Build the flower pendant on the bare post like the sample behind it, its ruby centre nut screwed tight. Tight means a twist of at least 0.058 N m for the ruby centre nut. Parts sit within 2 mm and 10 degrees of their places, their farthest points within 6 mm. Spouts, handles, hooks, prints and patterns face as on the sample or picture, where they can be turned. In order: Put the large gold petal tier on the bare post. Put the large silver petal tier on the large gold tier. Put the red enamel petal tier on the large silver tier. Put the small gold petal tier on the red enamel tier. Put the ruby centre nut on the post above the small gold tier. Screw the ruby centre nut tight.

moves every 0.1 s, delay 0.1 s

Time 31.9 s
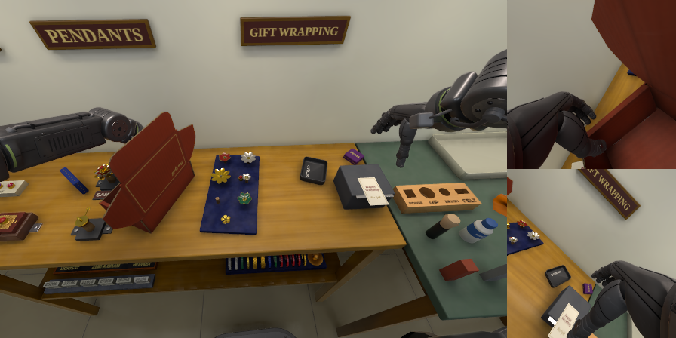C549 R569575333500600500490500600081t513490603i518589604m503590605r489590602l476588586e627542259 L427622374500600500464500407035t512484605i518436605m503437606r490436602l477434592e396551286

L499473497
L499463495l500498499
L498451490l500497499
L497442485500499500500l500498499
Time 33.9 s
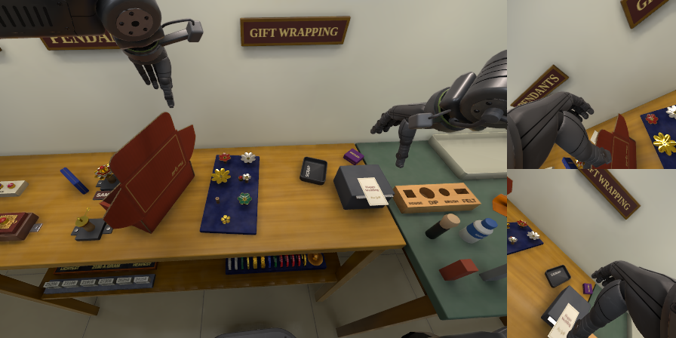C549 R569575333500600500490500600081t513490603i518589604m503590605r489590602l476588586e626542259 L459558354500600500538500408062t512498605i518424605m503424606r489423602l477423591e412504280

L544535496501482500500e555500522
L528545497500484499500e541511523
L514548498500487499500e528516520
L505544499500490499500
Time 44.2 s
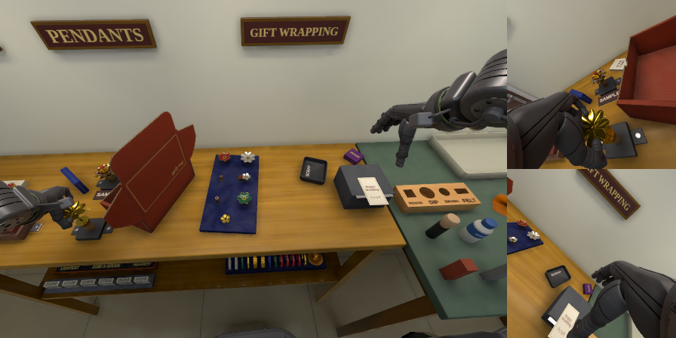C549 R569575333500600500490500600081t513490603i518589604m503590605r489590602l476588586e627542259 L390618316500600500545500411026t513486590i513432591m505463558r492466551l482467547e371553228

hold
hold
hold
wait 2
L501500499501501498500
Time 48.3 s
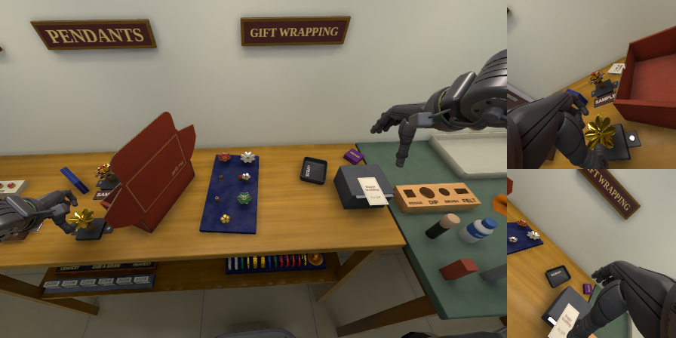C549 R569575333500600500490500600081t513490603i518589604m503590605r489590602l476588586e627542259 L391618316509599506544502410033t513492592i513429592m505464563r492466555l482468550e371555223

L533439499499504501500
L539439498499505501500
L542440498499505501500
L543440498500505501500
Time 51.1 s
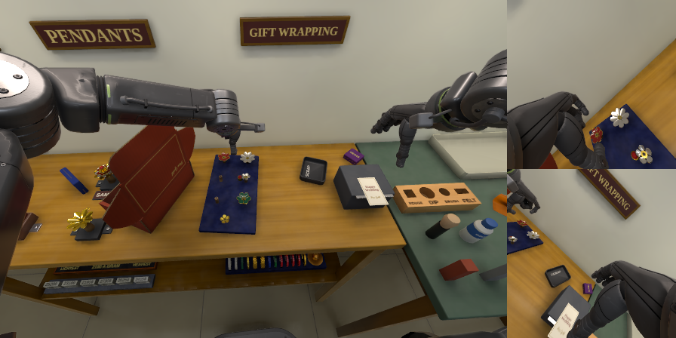C549 R569575333500600500490500600081t513490603i518589604m503590605r489590602l476588586e626542259 L488608368500600499502499400033t513492592i513429592m505464563r492466555l482468550e430536303

L516541519501502500500e531538507
L509531511
L503522505
L499513502
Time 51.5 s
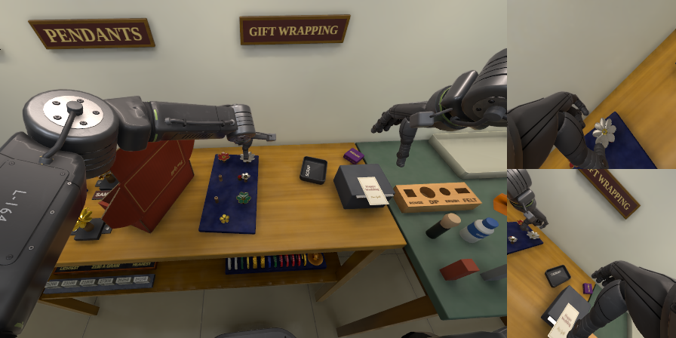C549 R568575333500600500490500600081t513490603i518589604m503590605r489590602l476588586e626542258 L495621375500600499499499400033t513492592i513429592m505464563r492466555l482468550e440548306

hold
hold
hold
hold
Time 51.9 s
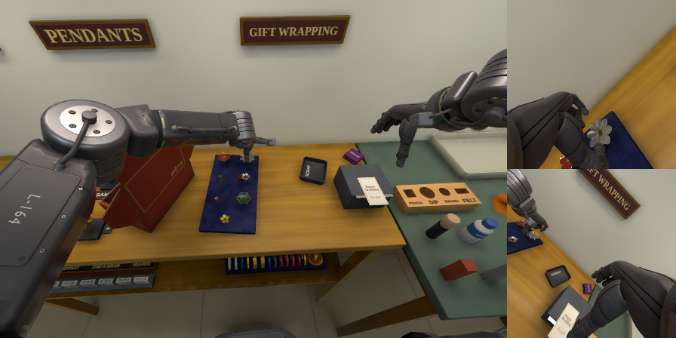C549 R568575333500600500490500600081t513490603i518589604m503590605r489590602l476588586e626542259 L495624376500600500499500400033t513492592i513429592m505464563r492466555l482468550e442551306

hold
hold
hold
L498499498
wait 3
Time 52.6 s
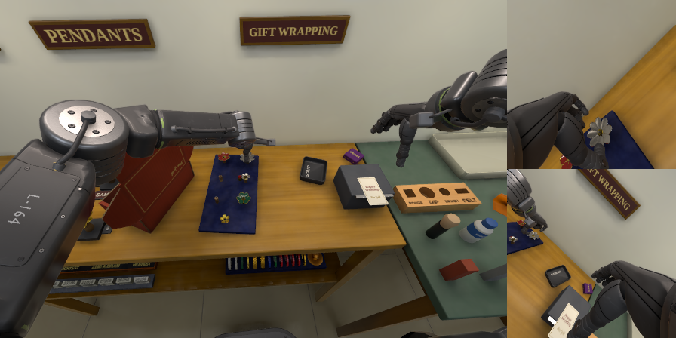C549 R568575333500600500490500600081t513490603i518589604m503590605r489590602l476588586e626542259 L495625376500600500499500400033t513492592i513429592m505464563r492466555l482468550e441551306

hold
L498503499
L498506499e500511500
L497511499e500515500
L497512500e501517500
L497513500
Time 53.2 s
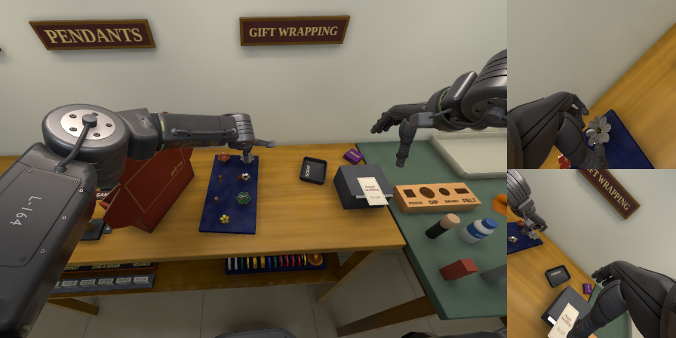C549 R568575333500600500490500600081t513490603i518589604m503590605r489590602l476588586e626542259 L495626376500600500499500400033t513492592i513429592m505464563r492466555l482468550e441553306

L498510499
hold
hold
L499500499
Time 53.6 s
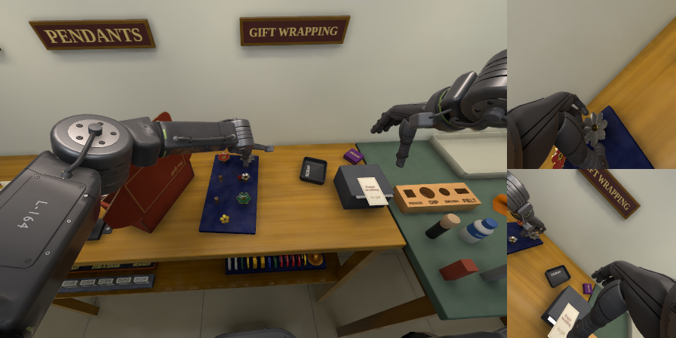C549 R568575333500600500490500600081t513490603i518589604m503590605r489590602l476588586e626542259 L494630376500600500499500400033t513492592i513429592m505464563r492466555l482468550e441557306

hold
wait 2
Lt500495499i500505500
hold
hold
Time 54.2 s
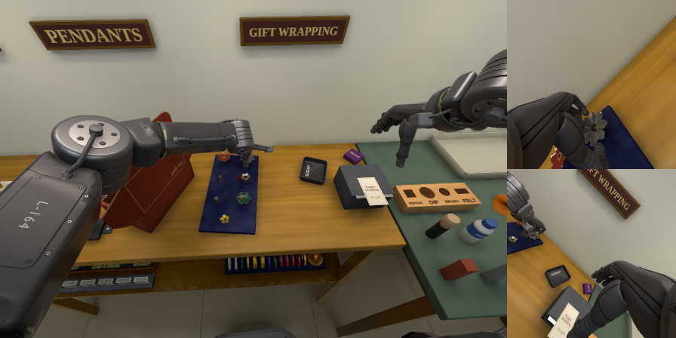C549 R568575333500600500490500600081t513490603i518589604m503590605r489590602l476588586e626542259 L494630376500600500499500400030t513490591i513432592m505464563r492466555l482468550e441557306

Lt501497499i501505499
Lt501495499i501506499
hold
Lt499500500i500501500
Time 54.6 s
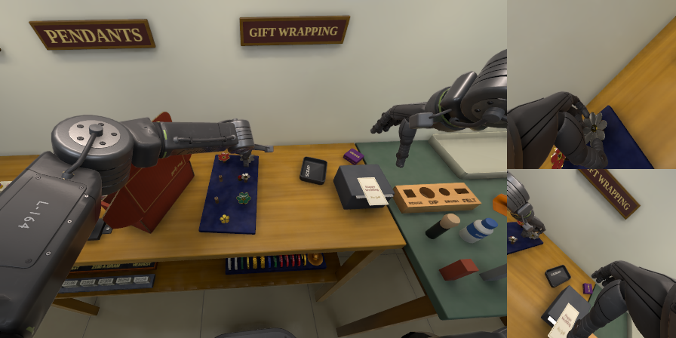C549 R568575333500600500490500600081t513490603i518589604m503590605r489590602l476588586e626542259 L494630376500600500499500400023t514486590i514437591m505464563r492466555l482468550e441557306

Lt499499500i500502499m500500498r500500499l500499499
Li500503499m500500497r500500498l500500498
Lt500498499
Lm500500497r500500498l500500498
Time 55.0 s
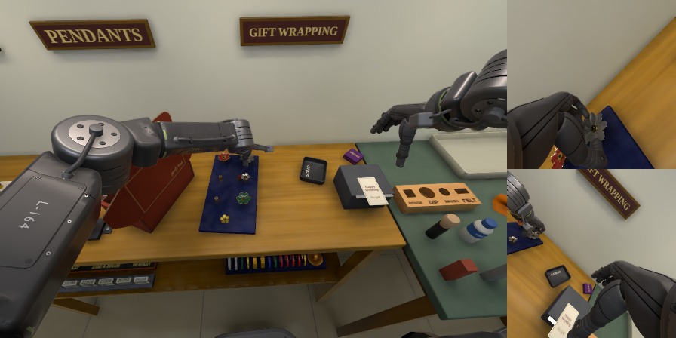C549 R568575333500600500490500600081t513490603i518589604m503590605r489590602l476588586e626542259 L494630376500600500499500400023t513486591i514437591m505463560r492466554l482467548e441557306

hold
hold
L500496499t500498500m500500499r499500498l500499499
L500491498
L499483498
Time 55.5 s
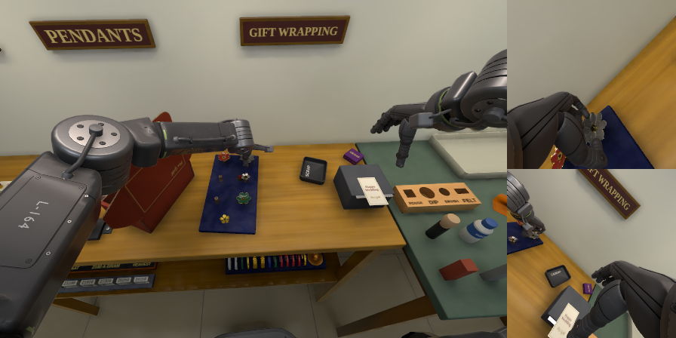C549 R568575333500600500490500600081t513490603i518589604m503590605r489590602l476588586e626542259 L494630376500600500499500400023t513486590i513437591m505463558r492466552l482467547e441557306

L497474497
L491464495
L485455491
L478446487500499500500e470463494
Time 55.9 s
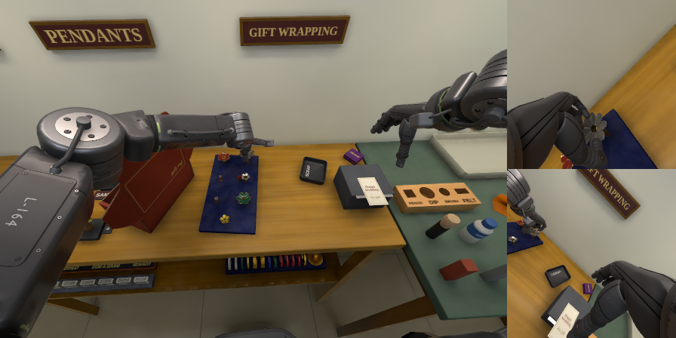C549 R568575333500600500490500600081t513490603i518589604m503590605r489590602l476588586e626542258 L494623375500600500499500400023t513486591i513437591m505463558r491466551l482466546e438553306

L471441483e464459490
L466438480e459458485
L463438478500499500500e457461481
L462438477e459463478
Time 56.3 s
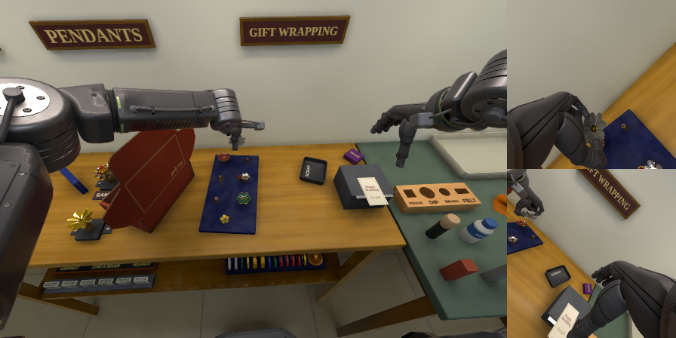C549 R568575333500600500490500600081t513490603i518589604m503590605r489590602l476588586e626542258 L486606371500600501500501400023t513486591i513437591m505463558r491466551l482466546e427540303

L462439477499499500500
L461439477499499500500
L461439477499498500500
L459441475
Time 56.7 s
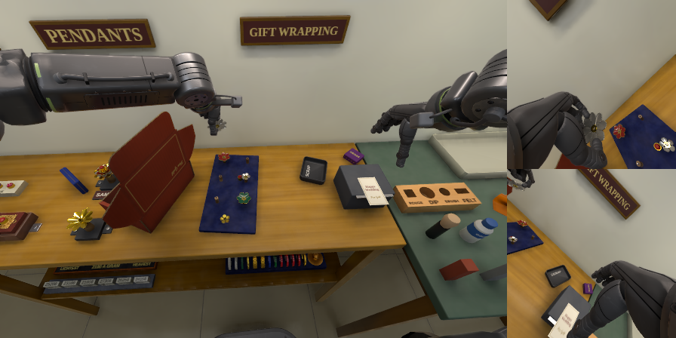C549 R569575333500600500490500600081t513490603i518589604m503590605r489590602l476588586e626542259 L476589365500600501501501400023t513486591i513437591m505463558r491466551l482466546e414529295

L456445474e465477466
L451451471499499501500
L446459469499498500500
L442472466
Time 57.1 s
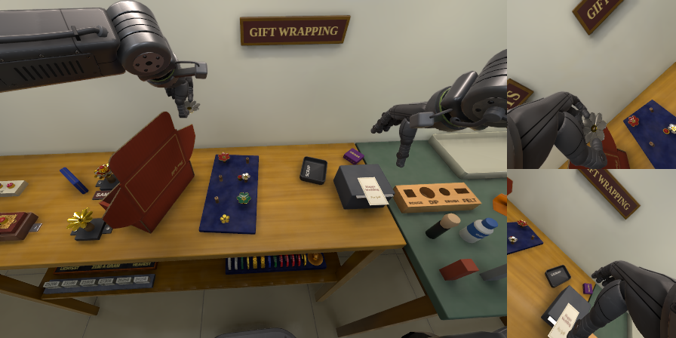C549 R569575333500600500490500600081t513490603i518589604m503590605r489590602l476588586e626542259 L461568357500600501503501400023t513486591i513437591m505463558r491466551l482466546e402521284

L438485464499498500500
L437501464e456516451
L437514464e459523450
L441527465499498500500e463529451
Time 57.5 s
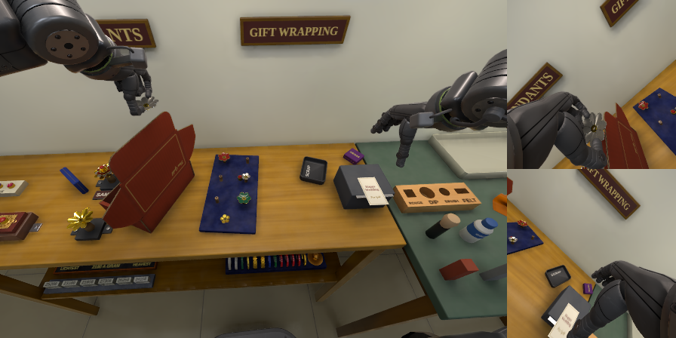C549 R569575333500600500490500600081t513490603i518589604m503590605r489590602l476588586e626542259 L442562346500600501504501400023t513486591i513437591m505463558r491466551l482466546e388523270

L444536467e467534451
L448543469
L451547471500499501500
L453550472500499501500
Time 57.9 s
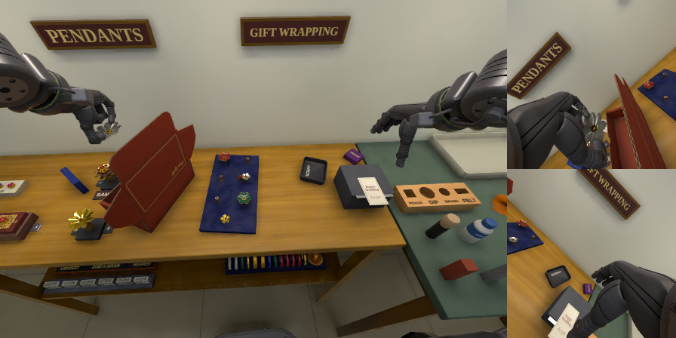C549 R569575333500600500490500600081t513490603i518589604m503590605r489590602l476588586e627542259 L426570337501600501506501400023t513486591i513437591m505463558r491466551l482466546e377533254

L454551472
L454552473499498500500
L455552473
L456552474
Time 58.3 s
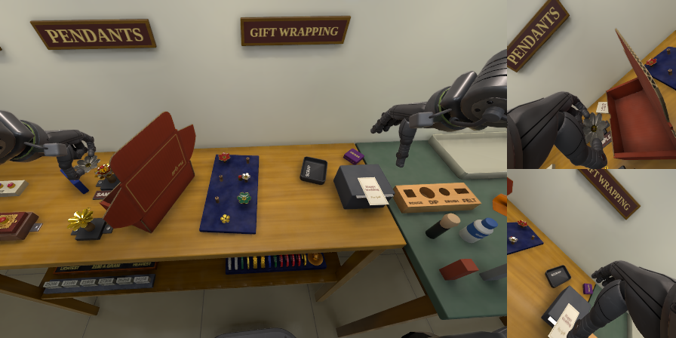C549 R569575333500600500490500600081t513490603i518589604m503590605r489590602l476588586e627542259 L409588327500600501507501400023t513486591i513437591m505463558r491466551l482466546e371545238

L458552474
L463550477500499501500
L470547481
L479540487
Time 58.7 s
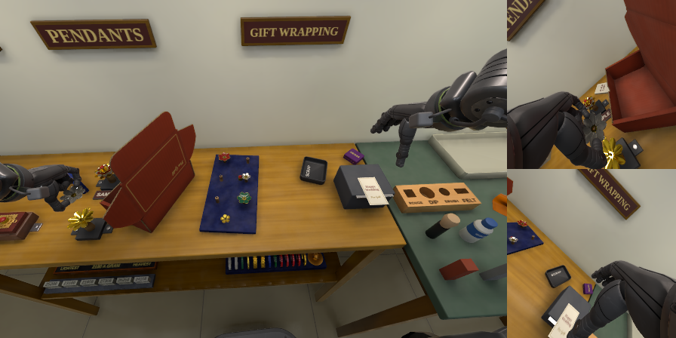C549 R569575333500600500490500600081t513490603i518589604m503590605r489590602l476588586e627542259 L396605319500600500508500400023t513486591i513437591m505463558r491466551l482466546e371553226

L487533492
L494524496
L498516498
L500509498
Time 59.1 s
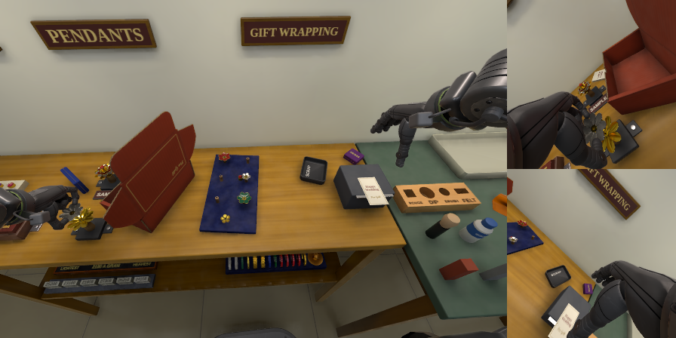C549 R569575333500600500490500600081t513490603i518589604m503590605r489590602l476588586e627542259 L390617316500600500509500400023t513486591i513437591m505463558r491466551l482466546e371554223

hold
hold
hold
hold
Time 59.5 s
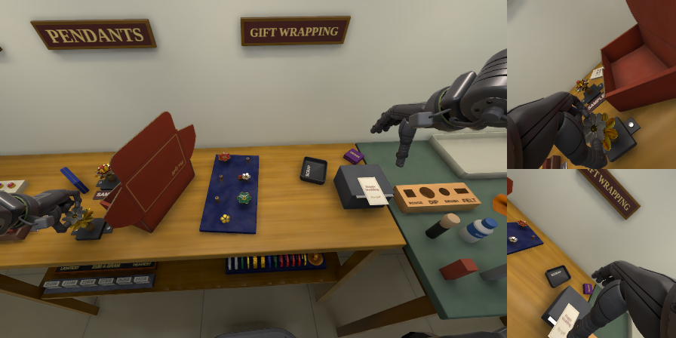C549 R569575333500600500490500600081t513490603i518589604m503590605r489590602l476588586e627542259 L390620316500600500509500400023t513486591i513437591m505463558r491466551l482466546e371554223

hold
hold
L502499500
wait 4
L500500500
L500502500500499500500
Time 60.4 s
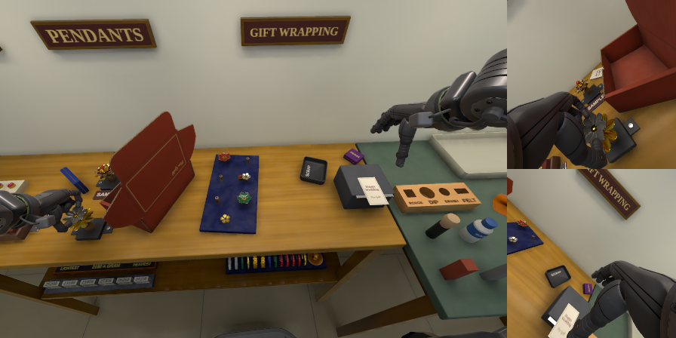C549 R569575333500600500490500600081t513490603i518589604m503590605r489590602l476588586e627542259 L390619316500600500509500400023t513486591i513437591m505463558r491466551l482466546e371554224

L500504500
L500505500
L500506500
L500506499
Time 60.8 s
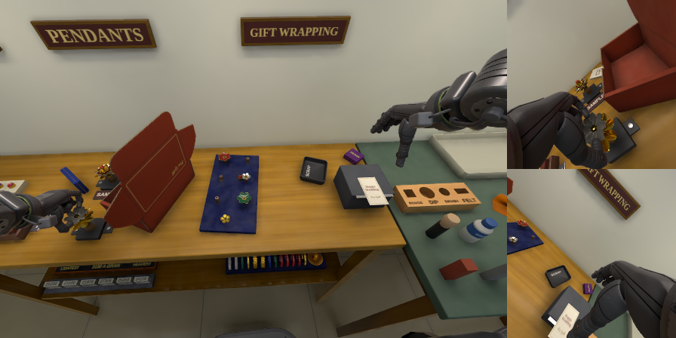C549 R569575333500600500490500600081t513490603i518589604m503590605r489590602l476588586e627542259 L390621316500600500510500400023t513486591i513437591m505463558r491466551l482466546e371554225

L500506499
L500506499
L500506499
L500507499
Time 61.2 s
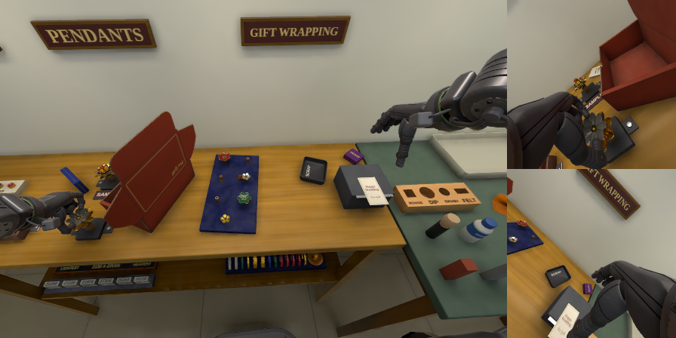C549 R569575333500600500490500600081t513490603i518589604m503590605r489590602l476588586e627542259 L390623317500600500510500400023t513486591i514437591m505463558r491466551l482466546e371554225

hold
L500499500
hold
hold
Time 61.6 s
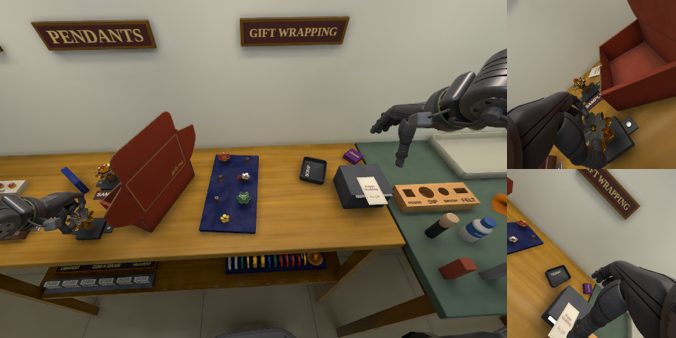C549 R569575334500600500490500600081t513490603i518589604m503590605r489590602l476588586e626542260 L390623317500600500510500400023t513485590i514436591m505463558r491466551l482466546e370554227

L500500499
L500500499
hold
L500501499
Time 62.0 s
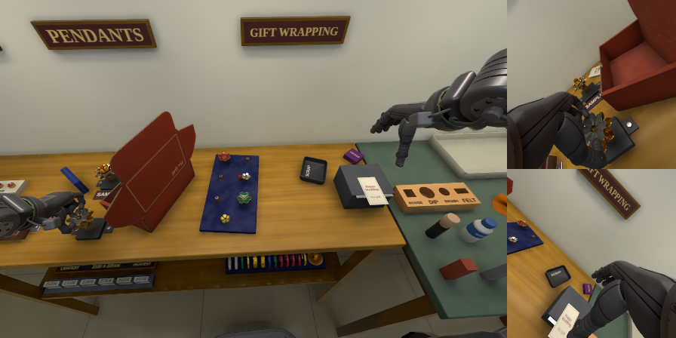C549 R569575333500600500490500600081t513490603i518589604m503590605r489590602l476588586e627542259 L390623317500600500510500400023t513486591i514437591m505463558r491466551l482466546e371554226

L499503499
L499505498
L499507498
L499508498
L499500500
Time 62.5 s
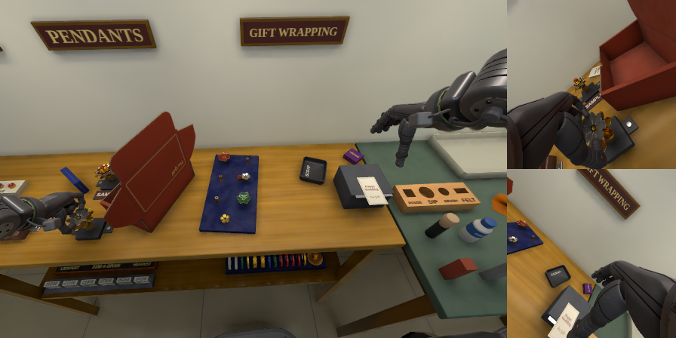C549 R569575334500600500490500600081t513490603i518589604m503590605r489590602l476588586e626542260 L390623317500600500510500400023t513486590i514437590m505463558r491466551l482466546e370554226

hold
hold
L500500499
hold
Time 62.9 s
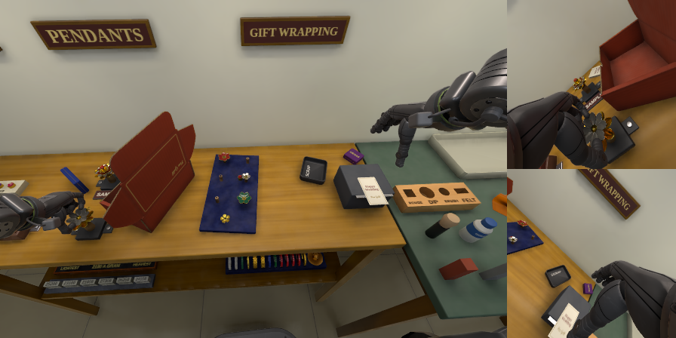C549 R569575333500600500490500600081t513490603i518589604m503590605r489590602l476588586e626542259 L390623317500600500510500400023t513486591i514437591m505463558r491466551l482466546e371554226

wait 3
L500501498
L500502498
L500503498
L500504498
L500505499
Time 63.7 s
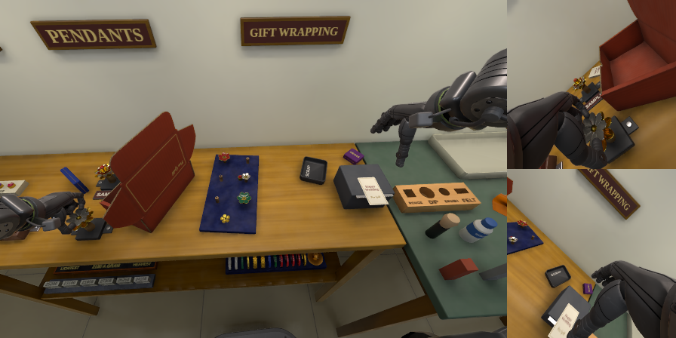C549 R569575333500600500490500600081t513490603i518589604m503590605r489590602l476588586e626542259 L390623316500600500510500400023t513485590i514437591m505463558r491466551l482466546e371554226

L500506499
L500507499
L499500499
hold
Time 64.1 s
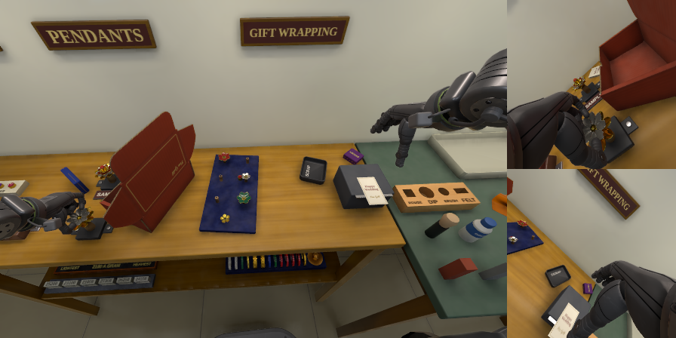C549 R569575334500600500490500600081t513490603i518589604m503590605r489590602l476588586e626542260 L390623317500600500510500400023t513485590i514436590m505463558r491466551l482466546e370554226

hold
L500500499
hold
hold
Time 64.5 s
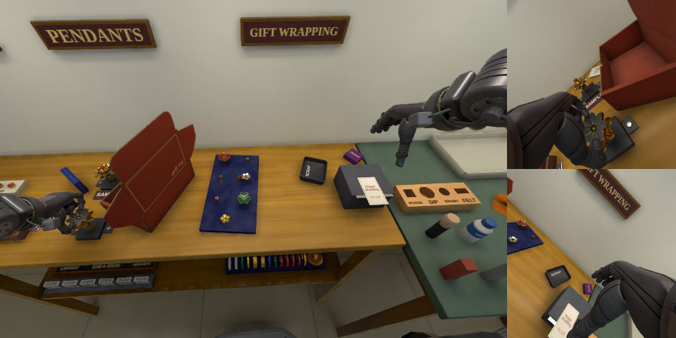C549 R569575333500600500490500600081t513490603i518589604m503590605r489590602l476588586e626542259 L390623316500600500510500400023t513486591i514437591m505463558r491466551l482466546e371554226

L499500498
L499499498
hold
hold
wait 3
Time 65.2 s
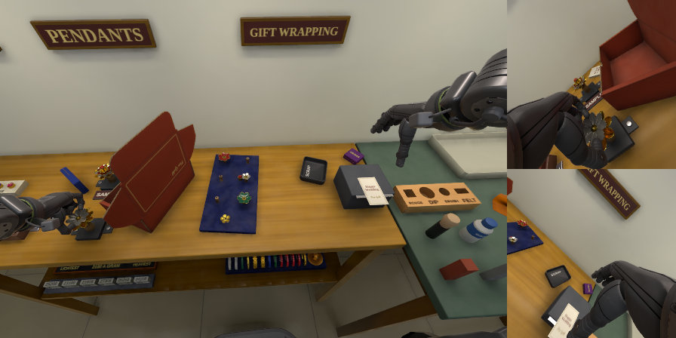C549 R569575333500600500490500600081t513490603i518589604m503590605r489590602l476588586e627542259 L390622316500600500510500400023t513486591i514437591m505463558r491466551l482466546e371554225

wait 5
L500500499
L500501499
hold
L499502499
hold
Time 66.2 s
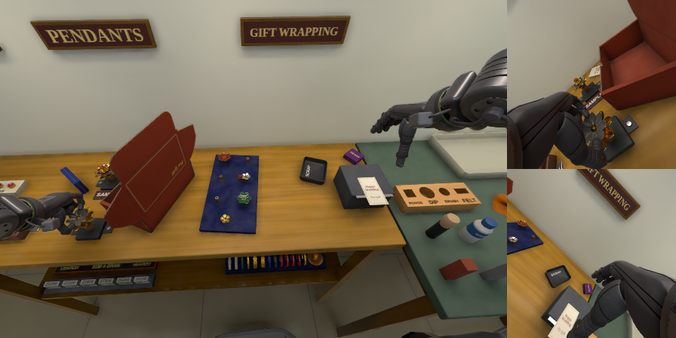C549 R569575333500600500490500600081t513490603i518589604m503590605r489590602l476588586e626542259 L390623316500600500510500400023t513486591i514437591m505463558r491466551l482466546e371554225

L500503499
L500505499
L500506499
L499499500
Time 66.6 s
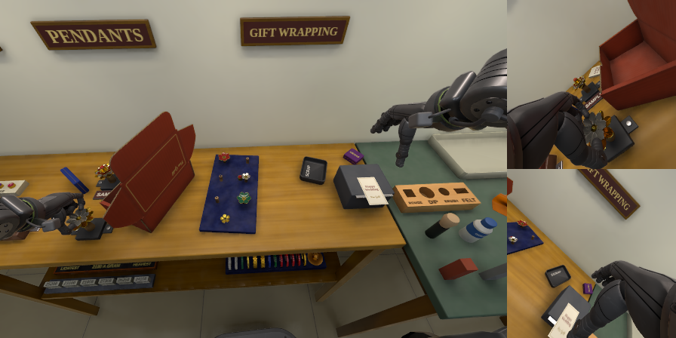C549 R569575333500600500490500600081t513490603i518589604m503590605r489590602l476588586e626542259 L390623316500600500510500400023t513485591i513437591m505463558r491466551l482466546e371554225

hold
hold
hold
L500499499
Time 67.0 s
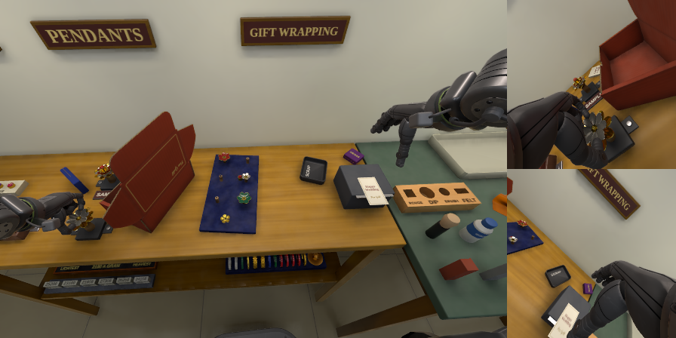C549 R569575333500600500490500600081t513490603i518589604m503590605r489590602l476588586e626542259 L390623316500600500510500400023t514486591i514437591m505463558r491466551l482466546e371554225

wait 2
L500500499
L501501499
L501503499
L501504499
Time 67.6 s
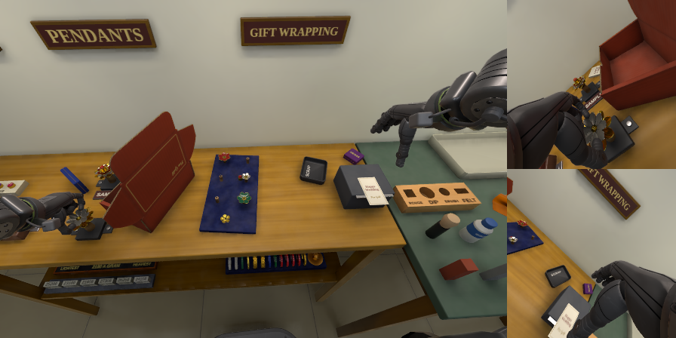C549 R569575333500600500490500600081t513490603i518589604m503590605r489590602l476588586e627542259 L390623316500600500510500400023t513486591i514437591m505463558r491466551l482466546e371554225

L500504499
L500503499
L500502499
hold
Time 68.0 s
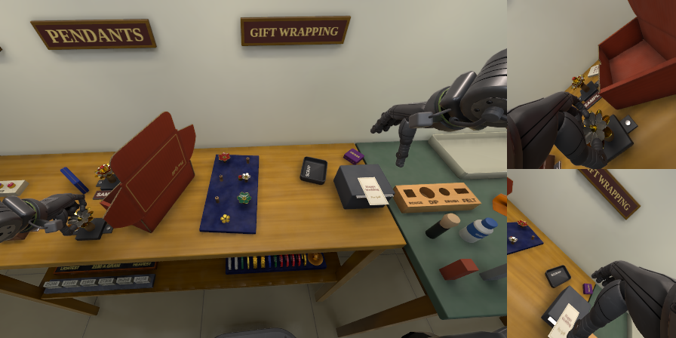C549 R569575333500600500490500600081t513490603i518589604m503590605r489590602l476588586e627542259 L390624316500600500510500400023t513486591i514437591m505463558r491466551l482466546e371554226

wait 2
Lt500498499
Lt500500499i500501500m500500501r500500502l500500501
Lt498502500i499497500m500500504r501501502l501501502
Lt499503500i500496500m500500505r501501503l501501503
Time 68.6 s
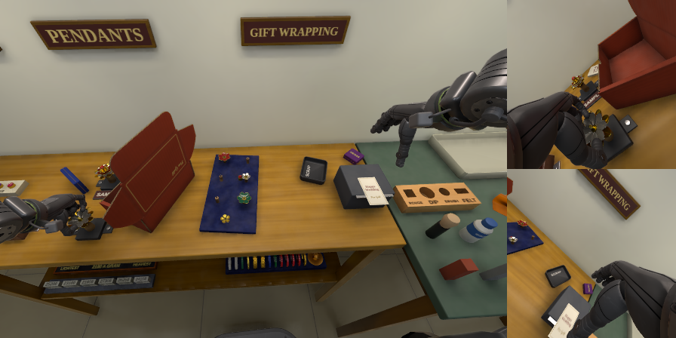C549 R569575333500600500490500600081t513490603i518589604m503590605r489590602l476588586e627542259 L390625316500600500510500400023t513486591i513437591m505463558r491466551l482466546e371554226

Lt499503500i500495500
Lt501502500i500497500r500500502
Ll500500501
Ll500500501
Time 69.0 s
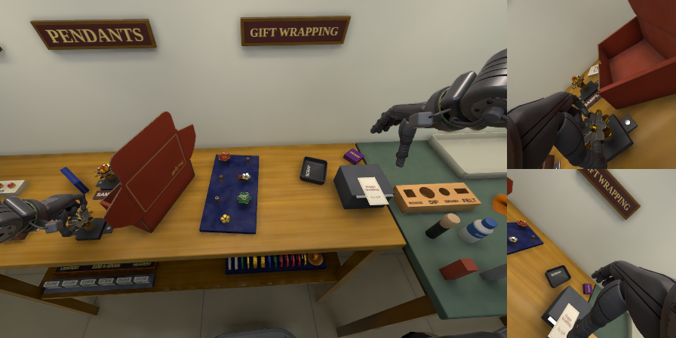C549 R569575333500600500490500600081t513490603i518589604m503590605r489590602l476588586e627542259 L390625316500600500510500400028t512489591i513432591m505463562r492467554l482467549e371554226

Lr500500501
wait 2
L501495499
L501490499
L501480499
L502469499501499500500
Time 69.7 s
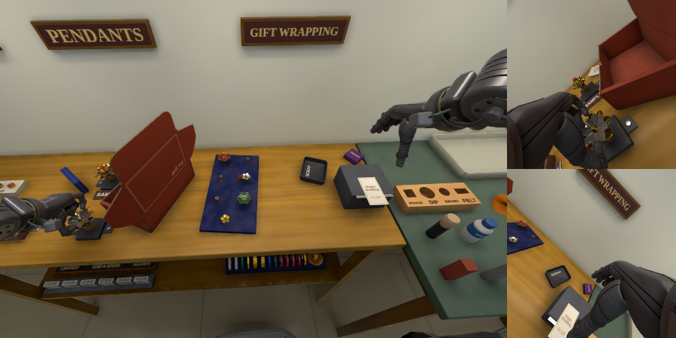C549 R569575333500600500490500600081t513490603i518589604m503590605r489590602l476588586e627542259 L390623316500600500510500400029t513489591i513432591m505463563r492467555l482467550e371554226

L507456501501498500500
L513447504500497500500
L521440507500496500500
L527436510500495500500
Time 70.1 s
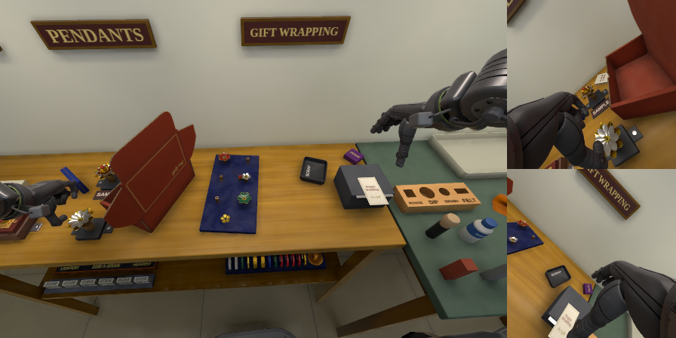C549 R569575333500600500490500600081t513490603i518589604m503590605r489590602l476588586e627542259 L393609317500600500512500401029t513489591i513432591m505463563r492467555l482467550e371553223

L531435512500494500500
L533435512500494500500
L535436513500493499500
L537437514500493499500e505473542
